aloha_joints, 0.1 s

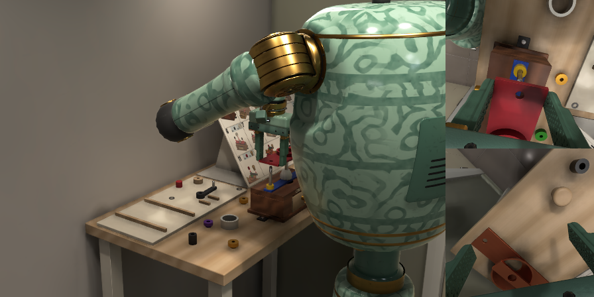R joints 58 58 -68 100 100 -101 79, 446 -332 111, 1 -1 -100, 14 99 0, 106. L joints 61 22 -76 118 110 -131 69, 339 48 156, 0 0 -100, 92 39 0, 58. Torso joints 395. Base. Camera -888 939 697, 81 -49 -32, -52 -85 0
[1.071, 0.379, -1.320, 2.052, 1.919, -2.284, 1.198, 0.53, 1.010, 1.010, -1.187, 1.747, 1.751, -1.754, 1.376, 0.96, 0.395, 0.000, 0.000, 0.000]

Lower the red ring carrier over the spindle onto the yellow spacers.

[1.058, 0.378, -1.324, 2.046, 1.902, -2.281, 1.190, 0.43, 1.010, 1.010, -1.187, 1.747, 1.751, -1.754, 1.376, 0.97, 0.395, 0.000, 0.000, 0.000]
